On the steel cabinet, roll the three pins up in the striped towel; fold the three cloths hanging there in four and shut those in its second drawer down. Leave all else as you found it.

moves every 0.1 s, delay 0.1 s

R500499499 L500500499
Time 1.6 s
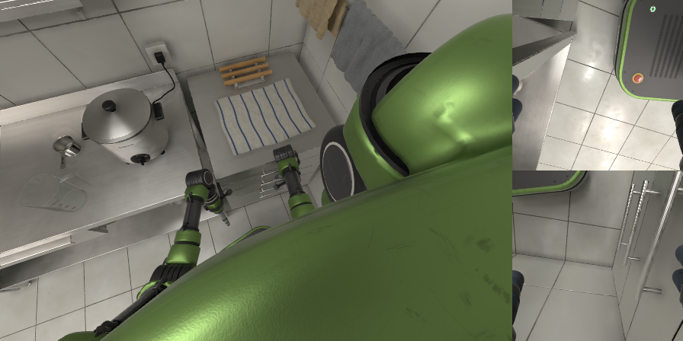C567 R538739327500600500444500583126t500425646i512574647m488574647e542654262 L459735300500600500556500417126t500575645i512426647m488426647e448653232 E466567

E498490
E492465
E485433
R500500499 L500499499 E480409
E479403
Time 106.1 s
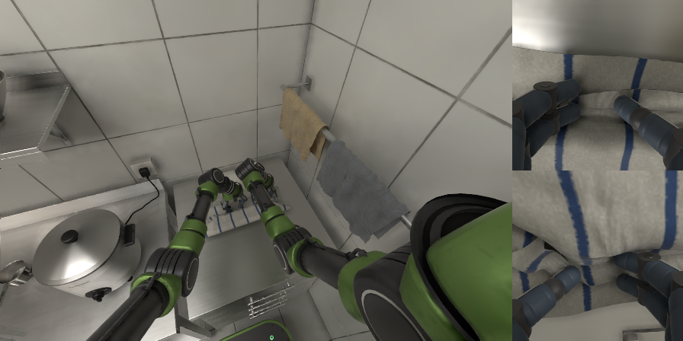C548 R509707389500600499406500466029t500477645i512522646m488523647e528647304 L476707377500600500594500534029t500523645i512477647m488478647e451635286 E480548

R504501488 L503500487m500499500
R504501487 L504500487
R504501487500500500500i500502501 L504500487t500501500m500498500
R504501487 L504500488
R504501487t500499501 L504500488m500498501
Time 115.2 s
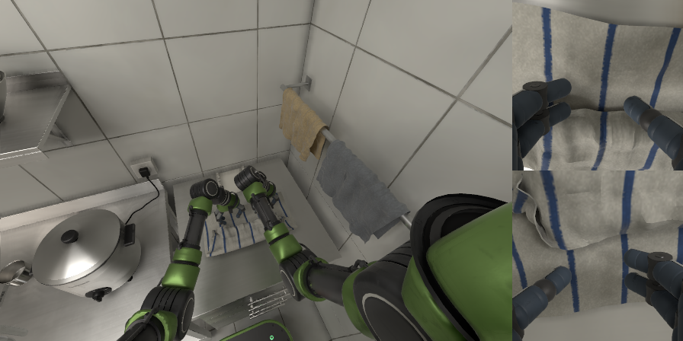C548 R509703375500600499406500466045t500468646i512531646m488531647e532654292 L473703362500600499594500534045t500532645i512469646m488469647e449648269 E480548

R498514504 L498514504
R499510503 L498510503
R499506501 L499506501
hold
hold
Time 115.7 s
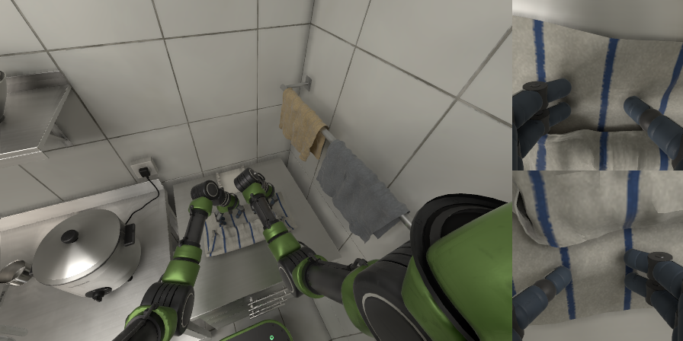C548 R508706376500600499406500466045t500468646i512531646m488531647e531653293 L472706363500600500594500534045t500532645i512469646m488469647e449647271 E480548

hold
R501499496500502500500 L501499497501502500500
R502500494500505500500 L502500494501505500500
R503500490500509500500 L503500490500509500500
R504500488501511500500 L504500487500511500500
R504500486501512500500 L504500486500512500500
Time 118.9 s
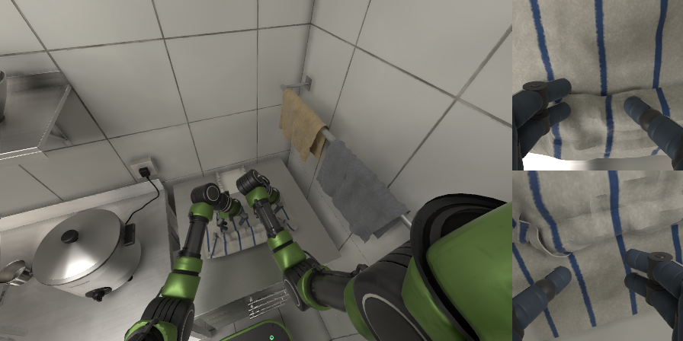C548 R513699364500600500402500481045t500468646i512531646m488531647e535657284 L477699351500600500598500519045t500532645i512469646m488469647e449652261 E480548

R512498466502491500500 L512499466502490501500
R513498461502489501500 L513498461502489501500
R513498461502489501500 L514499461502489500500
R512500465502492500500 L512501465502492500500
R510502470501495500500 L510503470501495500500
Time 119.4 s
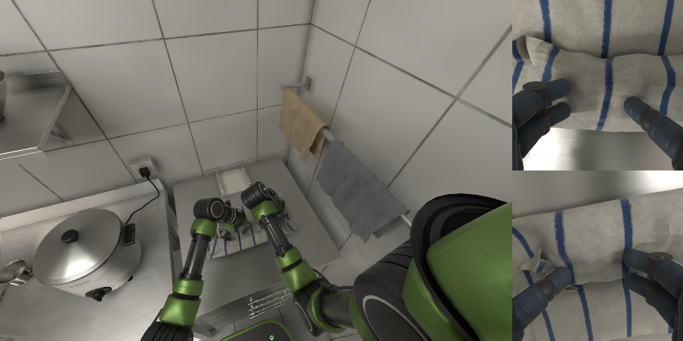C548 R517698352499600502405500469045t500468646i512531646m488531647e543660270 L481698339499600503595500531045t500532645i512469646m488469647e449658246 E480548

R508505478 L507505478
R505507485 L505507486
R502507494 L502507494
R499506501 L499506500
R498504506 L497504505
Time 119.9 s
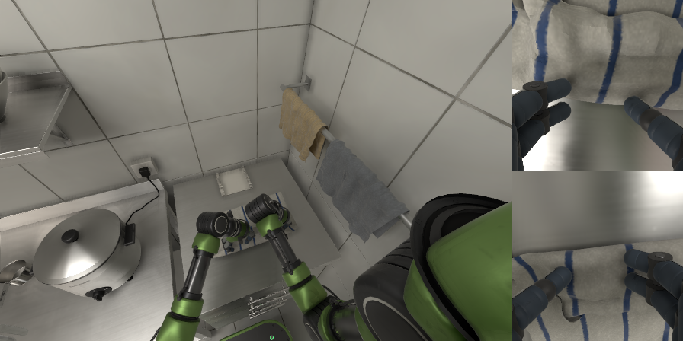C548 R520701345499600503406500466045t500468646i512531646m488531647e546661264 L484701332499600503594500534045t500532645i512469646m488469647e449659241 E480548

R497502509 L496502509
R496500510 L496500510
R496500510 L496500511
R496500510 L496500510
R496500511 L496500511
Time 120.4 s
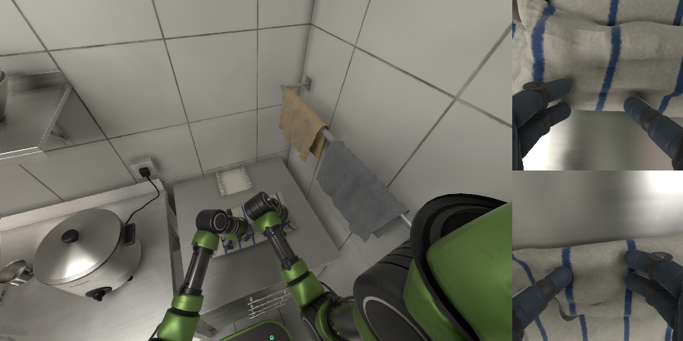C548 R518701349499600503406500466045t500468646i512531646m488531647e544661268 L482702336499600503594500534045t500532645i512469646m488469647e449658245 E480548

R496500511 L496500511
R496500511 L496500511
R496500511 L495501511
R495500511i500500501 L495501511
R495500511 L495501511
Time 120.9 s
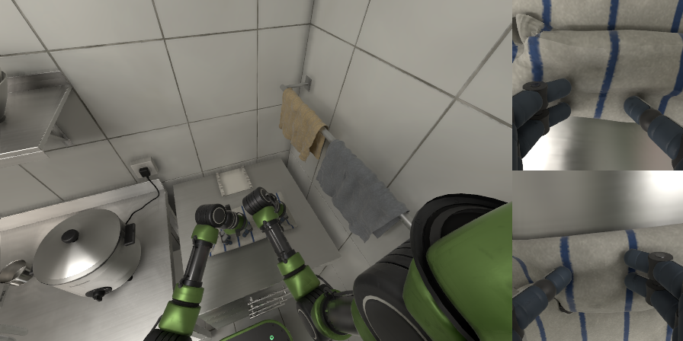C548 R516701354499600503406500466045t500468646i512531646m488531647e542660272 L480701341499600503594500534045t500532645i512469646m488470646e449657249 E480548

R495500511 L496501510
R496500511 L496500510
R496500510 L496500510
R496500509 L496500509
R497500507 L497500507
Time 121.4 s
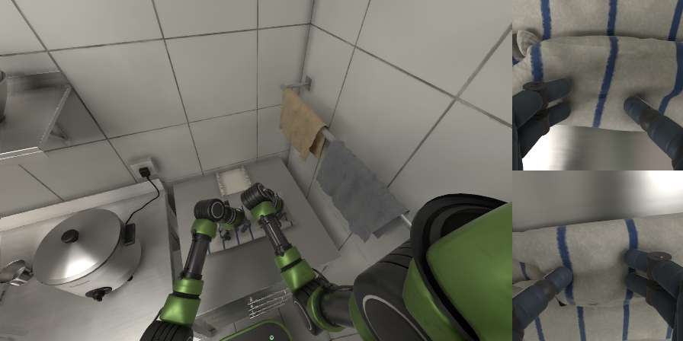C548 R515701358499600503406500466045t500468645i512531647m488531647e540659276 L479702345499600503594500534045t500532645i512469646m488469647e450656253 E480548

hold
L499500502
hold
hold
Lt500500501m500501500
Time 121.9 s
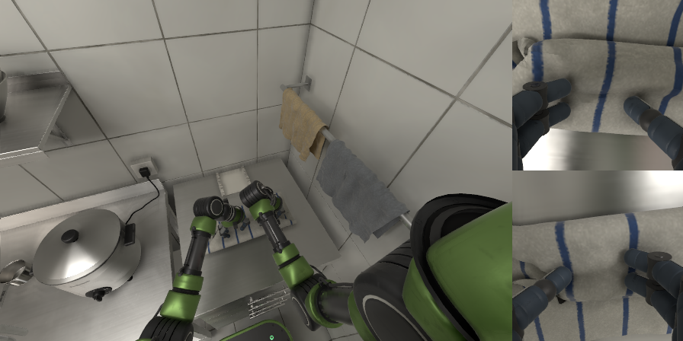C548 R514701360499600503406500466045t500469645i512531647m488531647e539659277 L478702347499600503594500534045t500532645i512469646m488469647e449655254 E480548

hold
R500500499
R499500501 L499500501
R498500504 L498501504
R497500508 L497501507
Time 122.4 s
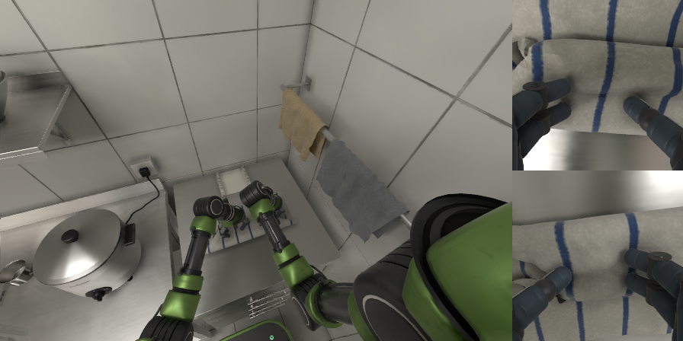C548 R514701360499600503406500466045t500468645i512531647m488531647e539659278 L478701347499600503594500534045t500531646i512469646m488470647e449655254 E480548

R496500510 L496500510
R495500512 L495501512
R495501513i500500499 L495500513t500500499m500499500
R495501514 L495501514
R495501513 L495501513
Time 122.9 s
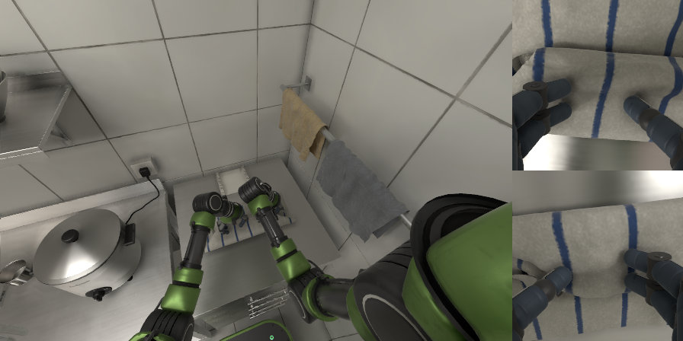C548 R512701365499600503406500466045t500468646i512530646m488530647e537658282 L476701352499600503594500534045t500531645i512469646m488470647e449653259 E480548

R495500513 L495501513
R495501513 L495500513
R495501513i500500501 L494500513t500501501
R495500513 L495500513
R496496511 L496496511
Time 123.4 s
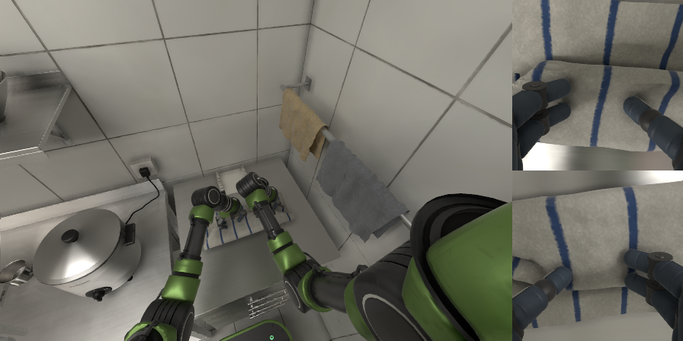C548 R510701371499600503406500466045t500469645i512531647m488531647e534656287 L474701358499600503594500534045t500531645i512469646m488469647e449651264 E480548

R498492507 L497492507
R501489498 L500489498
R505488487 L504488487
R508491475 L509491475
R511494467 L512494467
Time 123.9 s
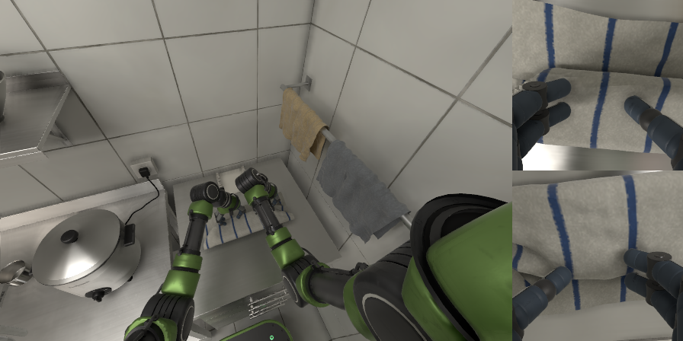C548 R511698370499600503406500466045t500468646i512531647m488531647e535656285 L474698357499600503594500534046t500532646i512469646m488469647e449651262 E480548

R512499465 L512499466
R511502469 L510502469
R507507478 L507507478
R504509488 L504510487
R501509497 L501509497
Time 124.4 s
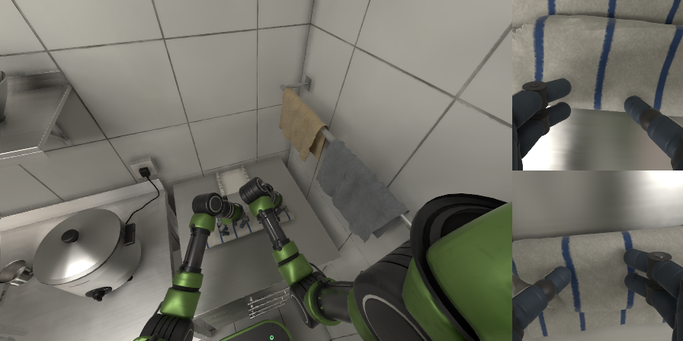C548 R514699359499600503406500466045t500468646i512531647m488531647e539659277 L478699346499600504594500534046t500532646i512469646m488469647e449655253 E480548

R498507503 L499507503
R497504508 L497503508
R496502511 L495501511
R495500512 L495500513
R495499513 L495500513
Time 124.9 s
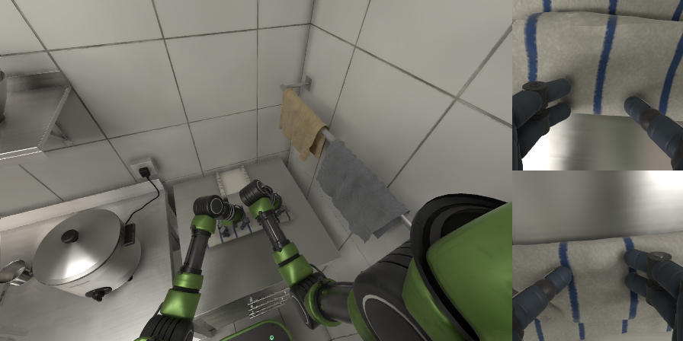C548 R513701362499600503406500466045t500468646i512531647m488531647e538658279 L477701349499600503594500534046t500532646i512469646m488469647e449654256 E480548

R495499513 L495500513
R495499513 L495500513
R495500513 L495499513
R495499513 L494500513
R494500514 L494500513
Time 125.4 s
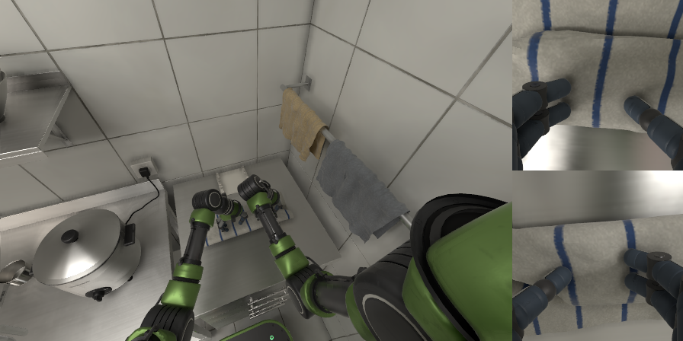C548 R511701368499600503406500466045t500468646i512530647m488531647e535657284 L475701355499600503594500534046t500532646i512469646m488469647e449652261 E480548

R495500513 L494500513t500499499
R495500514 L495500514
R495500513 L495500513
R495500513 L495500513
R495500513 L495500513
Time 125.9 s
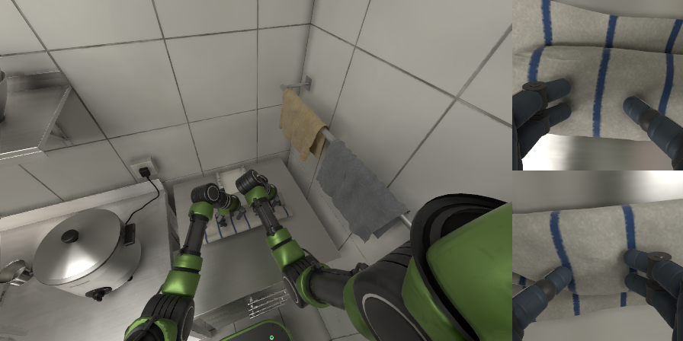C548 R510701373499600503406500466045t500468646i512530647m488531647e533655290 L474701360499600503594500534044t500531645i512469646m488470646e449650266 E480548

R495500513 L495499513
R495500513 L494499513
R495499513 L494499513t500501501
R494499513 L495499513
R494500513 L495499513
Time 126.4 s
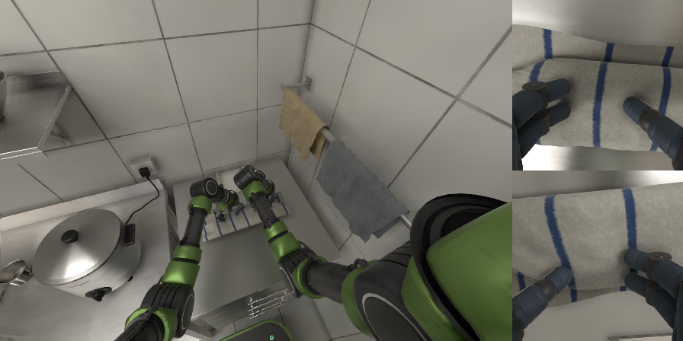C548 R508701378499600503406500466045t500468646i512531647m488531647e531652294 L471701365499600503594500534045t500531645i512469646m488469647e449647272 E480548

R495500514 L495499513
R495500514 L495500514
R495500513i500501500 L495500513
R496500511 L496500511
R497500508 L496500508m500501500
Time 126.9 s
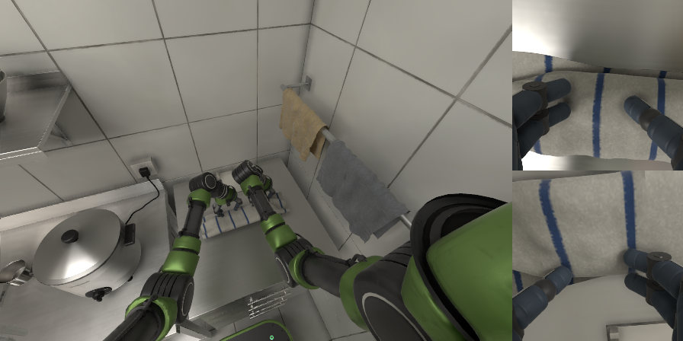C548 R505701384499600503406500466045t500468646i512530647m488531647e528650300 L469701371499600503594500534046t500532646i512469646m488469646e448643277 E480548

R498499505 L498499505
hold
hold
hold
R500495499501500500500 L500495499
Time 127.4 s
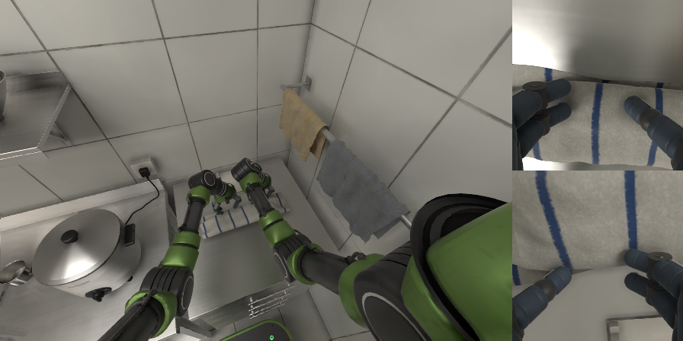C548 R505701386499600503406500466045t500468646i512531647m488531647e528649301 L469701373499600503594500534045t500532646i512469646m488470647e448642278 E480548

R500492498 L500492498501500500500
R502489493 L502489493
R504488486502499501500 L504488486502500501500
R508490476 L508491475
R511494467501500500500 L511494467
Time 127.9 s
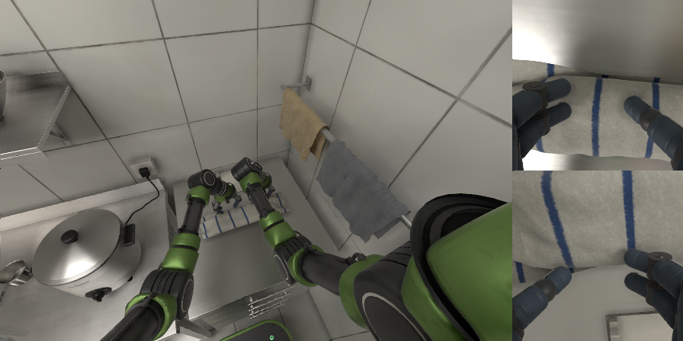C548 R506698383498600504406500466045t500468646i512531647m488531647e530651297 L470698370498600505594500534045t500532646i512469646m488470647e449645274 E480548

R513497461 L513497462
R513499461 L514499461
R512502467 L512502466
R509505474 L509506474
R506509483 L505509483
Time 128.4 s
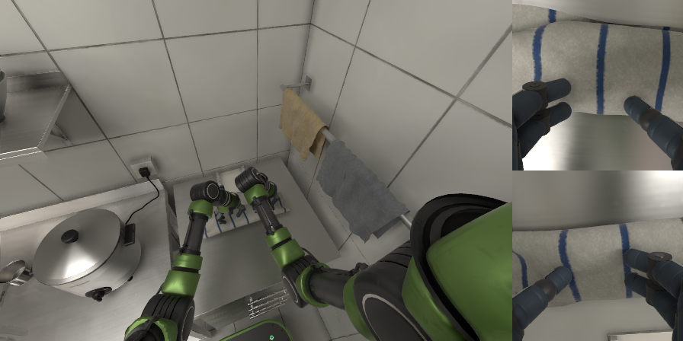C548 R510698370499600505406500466045t500468646i512531647m488531647e535656285 L474698357498600505594500534045t500532646i512469646m488470647e449652262 E480548

R503511490 L503511491
R500510498 L500509498
R498507503 L498507503
R497503508 L496504508
R496501511 L495501511
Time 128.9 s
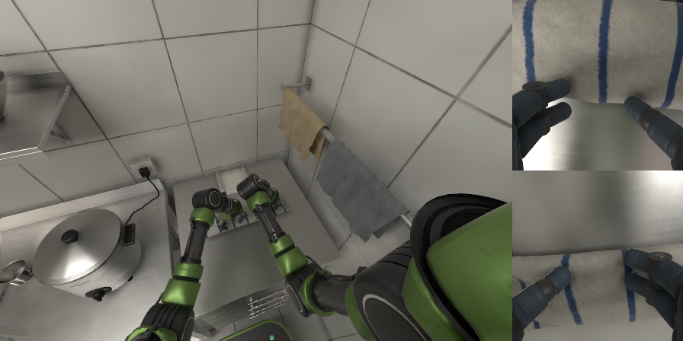C548 R511701369499600505406500466045t500468646i512531647m488531647e535657284 L475701356498600505594500534045t500532646i512469646m488470647e449652261 E480548

R495501513 L495501512
R495501514 L495501513
R495501514 L495501514
R495500513 L494501514
R495500513 L494501513
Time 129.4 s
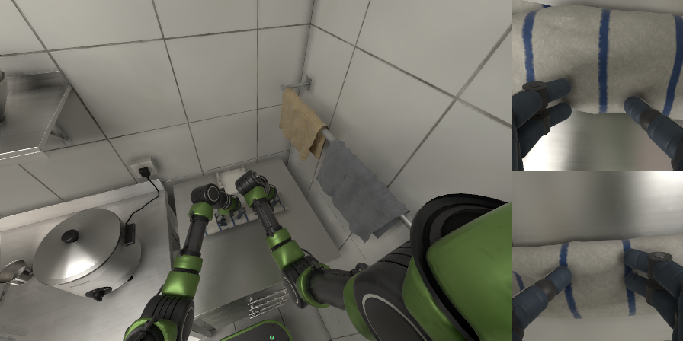C548 R509701374499600504406500466045t500468646i512531646m488531647e533655290 L473701361498600505594500534045t500532646i512469646m488470646e449650266 E480548

R495501513 L495500513m500499500
R495501514 L495500514
R495501514 L495500514m500498501
R495500514i500500501 L494500514
R495500513 L494500513
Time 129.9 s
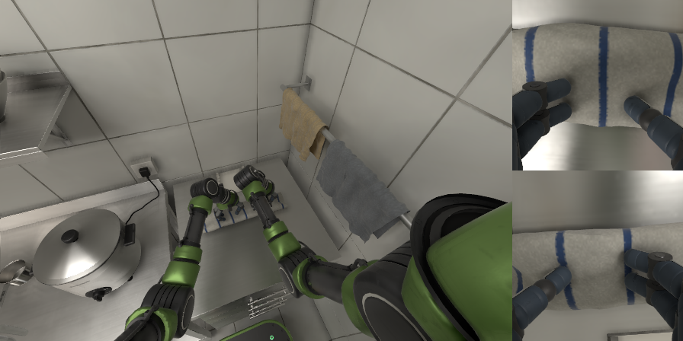C548 R507701379498600504406500466045t500468646i512531646m488531647e531652295 L471701366498600505594500534045t500532646i512469646m488470646e449647272 E480548

R495500513 L494500513
R495500513 L495501513m500501500
R495500513 L495500513
R495500513 L495500513
R495497512 L495496511
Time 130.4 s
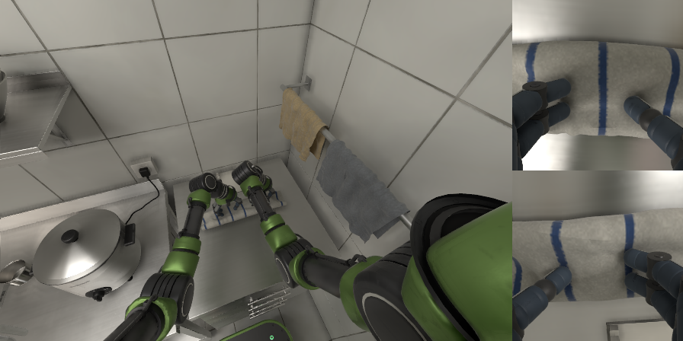C548 R505701386499600504406500466045t500468646i512530647m488531647e528650300 L469701372498600505594500534046t500532646i512469646m488469647e448643277 E480548

R497493509 L497492509m500501500
R499489502i500500499 L499488502
R502486493 L502486493
R506488482 L506488482
R509492473i500501500 L509493474
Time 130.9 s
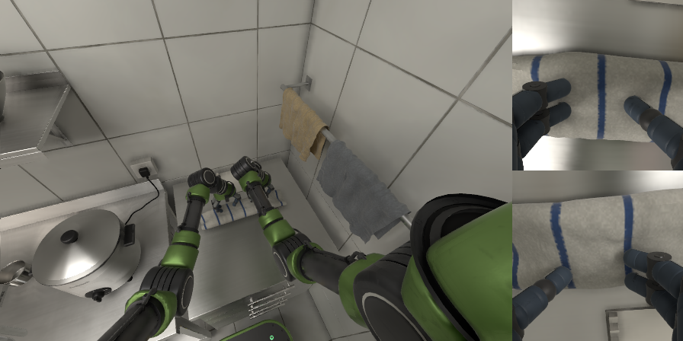C548 R505698386499600504406500466045t500468646i512530646m488531647e528649299 L469698373498600505594500534045t500532646i512469646m488470647e448643276 E480548

R509496473 L509497473
R507498477i500500501 L507499477
R504499485 L505500485
R502500492
hold
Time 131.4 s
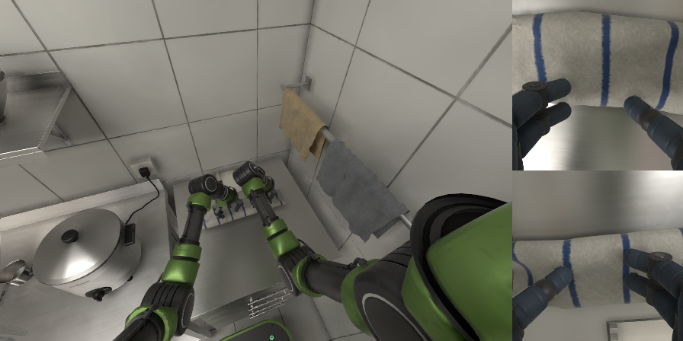C548 R507697378499600505406500466045t500468646i512531647m488531647e531653293 L471697365498600505594500534045t500532646i512469646m488470647e449648270 E480548

L500499498
hold
hold
R500501498 L500501498
R501504497 L501504497
R501507496 L501508496
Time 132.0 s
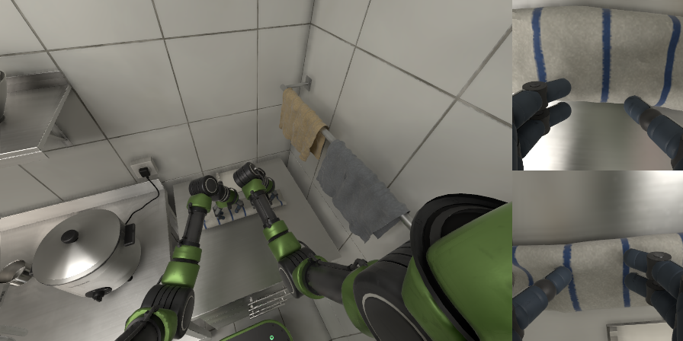C548 R508697378499600505406500466045t500468646i512530647m488531647e531653293 L472697364498600505594500534045t500532646i512469646m488470647e449648269 E480548

R501510495 L502510495
R501510497 L501510496
R500508499 L500508499
R498505504501500501500 L498505504
R497502508 L496502509
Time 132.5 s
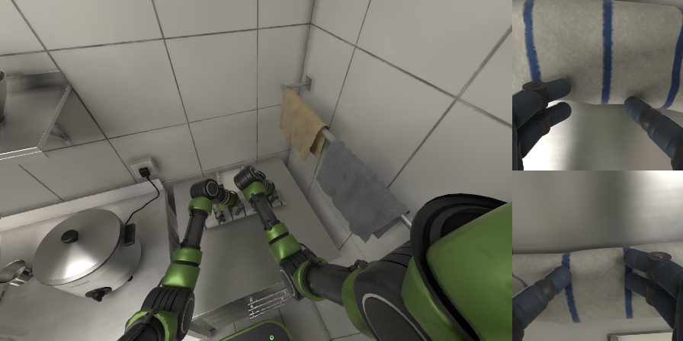C548 R508701377499600505406500466045t500468646i512530647m488531647e532654292 L472701364498600505594500534045t500532646i512469646m488470647e449648269 E480548

R496501511 L495500511501500500500
R495500513501500500500 L494501512
R495501513 L494501513
R495501513 L495501513501500501500
R495501513501500501500 L495501513
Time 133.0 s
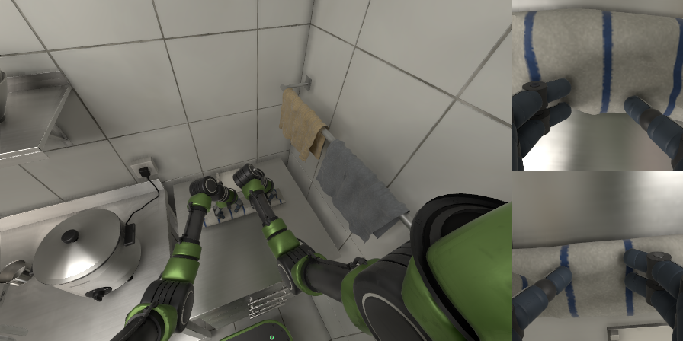C548 R506701382498600506406501466045t500469645i512530647m488531647e530652296 L470701369498600506594500534045t500532646i512469646m488470647e448645274 E480548

R495501513 L495501513
R495501513 L495500513501500500500m500499500
R495501513501500500500i500501500 L495501513
R495501513 L495501513502500500500
R495501513501500500500 L494501513
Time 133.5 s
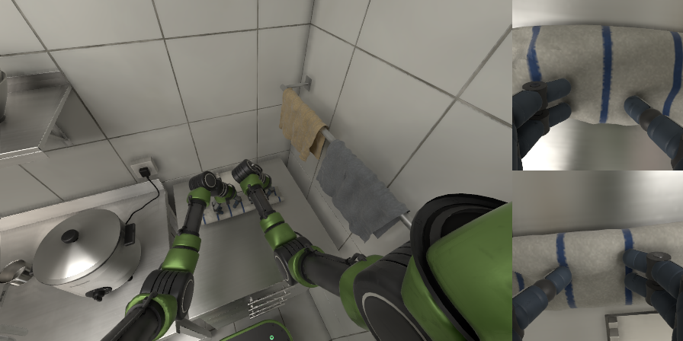C548 R504701387497600507406500466045t500468646i512530646m488531647e528649301 L468701374497600507594500534046t500532646i512469646m488470646e448642279 E480548

R495501513i500502500 L494500513m500500501
R495500513502500500500 L495500512
R495500513 L495500512501500500500
R495500513i500500501 L495500513
R495500513 L495500513501499501500
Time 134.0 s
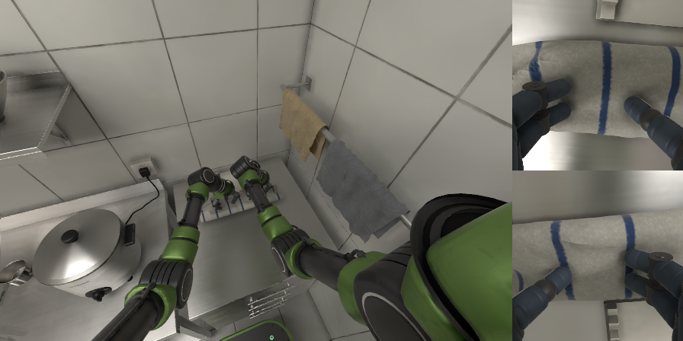C548 R502701393497600508406500466045t500469645i512531646m488531647e526646305 L466701380497600508594500534045t500532646i512469646m488470647e447638283 E480548

R495500513501499501500 L495499512501500501500
R496499512 L495498512
R497496511 L496496510501500500500
R498490507501500500500 L497490507
R498484504 L498485504
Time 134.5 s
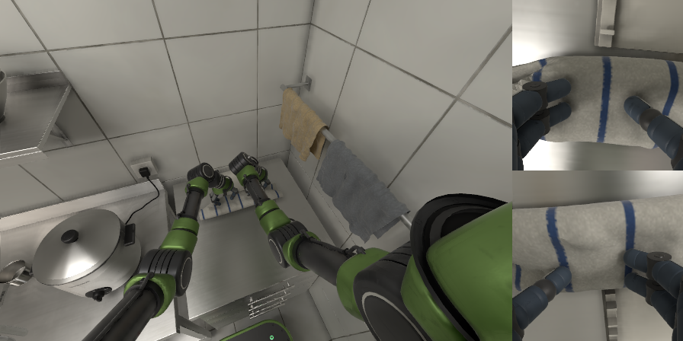C548 R500701398496600509406500465045t500468646i512531647m488531647e524643309 L464701385496600509594500534046t500532646i512469646m488469647e447634287 E480548

R499482501 L499482501501500500500
R500484499 L499483499
R500489498
R500494499 L500494499
hold
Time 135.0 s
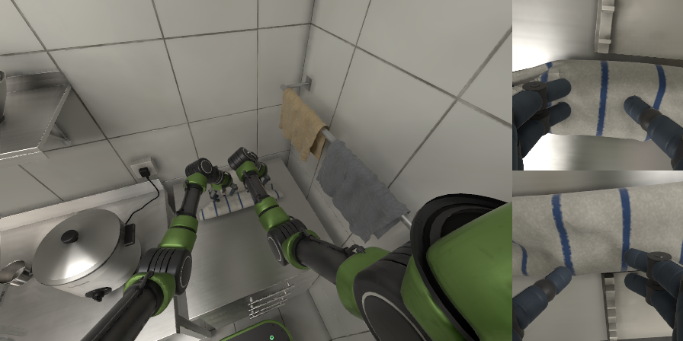C548 R500695399497599509406500465045t500468646i512531647m488531647e524643309 L464695386496599510594500534046t500532646i512469646m488469647e447634287 E480548

hold
hold
hold
R501490495502502501500t500498500i500502500m500502500 L499491494501502501500t500502500i500498500m500498500
R502481492505504503500 L498483491503505503500
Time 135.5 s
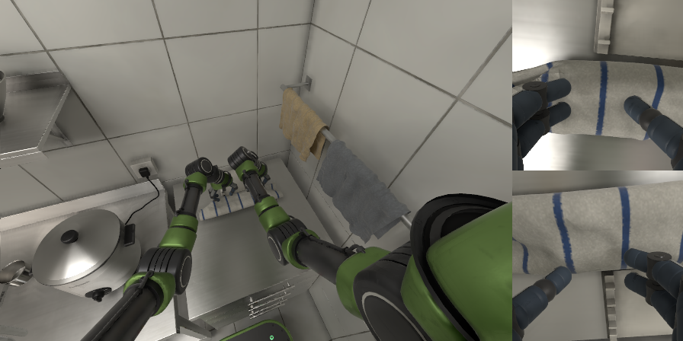C548 R500695399496599509406500466045t500468646i512531647m488531647e524643309 L464695386496599510594500534046t500532646i512469646m488469647e447634287 E480548

R504469487509507505500t500498500 L495473485507508505500
R505461484513509507500 L493467480510510507500
R506461482515510508500 L491464476514510508500
R505466482516510508500 L490465476517510508500
R502474485516510508500 L487468479518509508500
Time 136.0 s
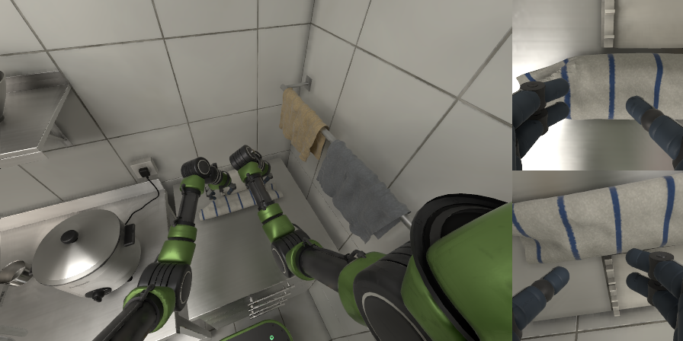C548 R502681394490596527403496477049t500466646i512532647m488532647e528650300 L461683379490596525597504523049t500534646i512467646m488468647e447644276 E480548

R498480488515510507500 L485472484519508508500
R491483492516511507500 L480475490519508509500
R484485496516511507500 L477478495518509509500
R480484498517511508500 L474480500518510510500
R477484499518511509500 L473481502517510511500
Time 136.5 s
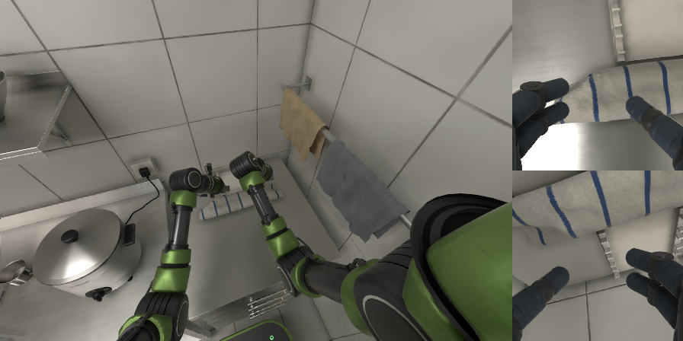C548 R499675392486587547401490488049t500466646i512532647m488532647e530653292 L454673376484586548599511513049t500534646i512467646m488468647e445651264 E480548

R476483498518511509500 L472481503517509512500
R475482498518510510500 L472481503517509512500
R475481497518510510500 L473480502517509513500
R476480496518510511500 L473481501516509513500
R476480495518509511500 L474480501515509513500
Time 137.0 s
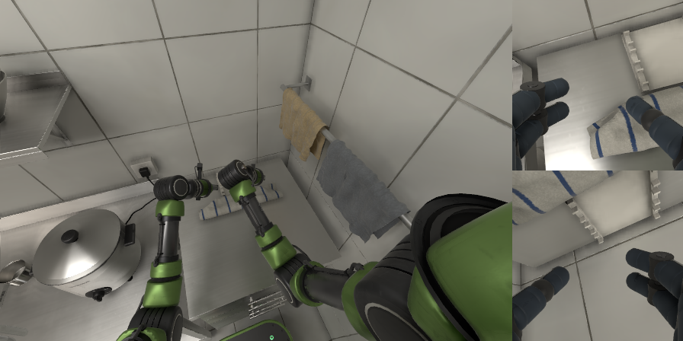C548 R488667392484569571403477500049t500466646i512532647m488532647e528655287 L442665378479567571596526504049t500534646i512467646m488468647e443654257 E480548

R476479494517509512500 L474480501515508514500
R477479493517508512500 L475479500515508514500
R478478492517508513500 L475479498514508515500
R479478490517508513500 L477479497514508515500
R479477489517508514500 L477479496514507516500
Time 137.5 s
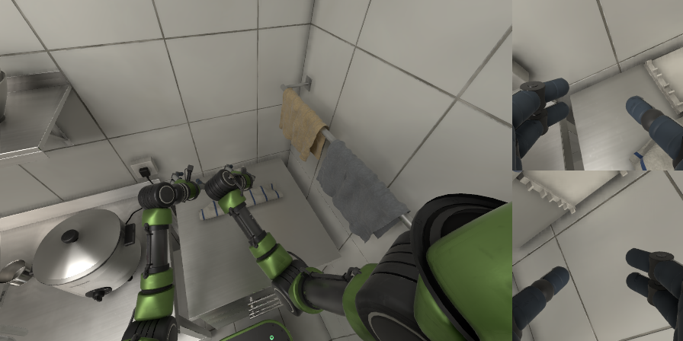C548 R480659390484550585407463504049t500466646i512532647m488532647e527655283 L433657379477549584591543500049t500534646i512467646m488468647e441656252 E480548

R479477488516507514500 L479478495514507516500
R480477487516507515500 L479479494513507516500
R481478485516506515500 L480479494512507516500
R482478483516506516500 L481479493512507517500
R483478482516506516500 L482479491512506517500
